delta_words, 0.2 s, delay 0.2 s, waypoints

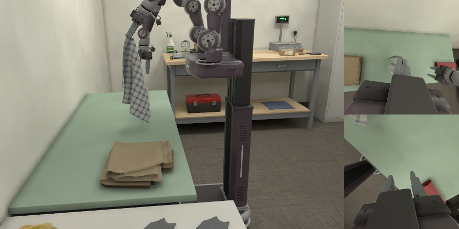R -183 345 1838, -6 99 -8, -91 -2 41, 46. L -215 107 1578, -59 80 12, 10 -7 99, 2. Base. Camera 759, -1 32 95, 100 2 0

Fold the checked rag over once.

R right 2 down 4 near 1 tipnear 3 tipleft 2 L left 1 down 12 near 6 tipnear 11 cw 13 tipright 4 close 1 B500499500
